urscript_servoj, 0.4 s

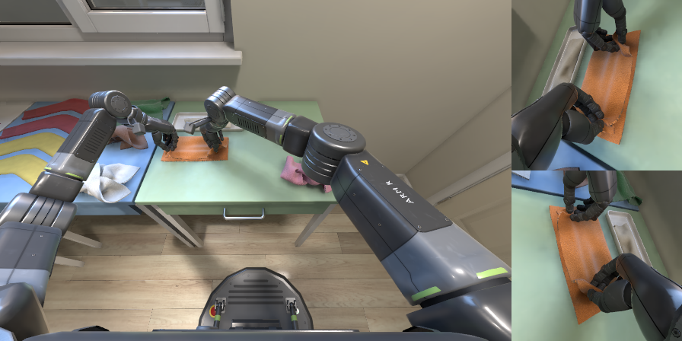R joints 85 -10 -85 44 72 -60 11, 585 153 791, -13 -12 -98, 70 70 -18, 2, tips 19 42 123, 21 59 126, 4 59 125, -13 54 121, -28 56 110. L joints 58 42 -35 73 69 -81 -32, 582 325 791, -13 12 -98, -70 70 17, 0, tips 14 -42 122, 21 -57 125, 4 -56 124, -13 -52 122, -28 -55 109. Torso joints 216. Base. Head 0 48. Camera 130 3 1291, 58 0 -82, 0 -100 0
servoj([1.4799, -0.1805, -1.4862, 0.7765, 1.2588, -1.0437, 0.1991]) # right
rq_move(249) # right
set_thumb([0.019, 0.042, 0.123]) # right
set_index([0.021, 0.059, 0.126]) # right
set_middle([0.004, 0.059, 0.125]) # right
set_ring([-0.013, 0.054, 0.121]) # right
set_little([-0.028, 0.056, 0.110]) # right
servoj([1.0037, 0.7294, -0.6136, 1.2741, 1.1975, -1.4075, -0.5524]) # left
rq_move(255) # left
set_thumb([0.014, -0.042, 0.122]) # left
set_index([0.021, -0.057, 0.125]) # left
set_middle([0.004, -0.056, 0.124]) # left
set_ring([-0.013, -0.052, 0.122]) # left
set_little([-0.028, -0.055, 0.109]) # left
set_torso([0.216])
set_base([0.000, 0.000, 0.0000])
set_head([0.0011, 0.8368])

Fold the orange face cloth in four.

servoj([1.4641, -0.1121, -1.4977, 0.9002, 1.2126, -1.0001, 0.2710]) # right
rq_move(212) # right
set_thumb([0.014, 0.029, 0.125]) # right
set_index([0.021, 0.063, 0.125]) # right
set_middle([0.004, 0.063, 0.125]) # right
set_ring([-0.013, 0.064, 0.122]) # right
set_little([-0.028, 0.065, 0.110]) # right
servoj([0.9585, 0.7577, -0.5819, 1.3119, 1.2235, -1.3671, -0.5648]) # left
rq_move(212) # left
set_thumb([0.015, -0.030, 0.125]) # left
set_index([0.021, -0.064, 0.125]) # left
set_middle([0.004, -0.063, 0.125]) # left
set_ring([-0.013, -0.064, 0.122]) # left
set_little([-0.027, -0.065, 0.109]) # left
set_base([0.000, 0.000, 0.0002])
set_head([0.0030, 0.8374])
